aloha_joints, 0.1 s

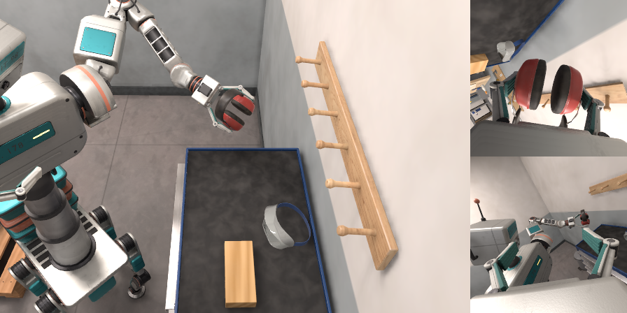R joints 78 20 -17 96 -80 98 -30, 389 -66 562, -38 92 -7, 89 35 -30, 144. L joints 52 135 -75 139 -28 -24 -74, 419 619 249, 96 18 -24, 0 80 60, 125. Torso joints 359. Camera 1057 -144 1133, -44 51 -74, 73 68 4
[0.902, 2.356, -1.315, 2.418, -0.495, -0.420, -1.293, 0.87, 1.361, 0.345, -0.299, 1.682, -1.394, 1.712, -0.526, 1.00, 0.359]

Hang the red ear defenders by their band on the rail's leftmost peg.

[0.813, 2.386, -1.192, 2.438, -0.208, -0.563, -1.202, 0.80, 1.360, 0.346, -0.298, 1.681, -1.394, 1.712, -0.527, 1.00, 0.359]
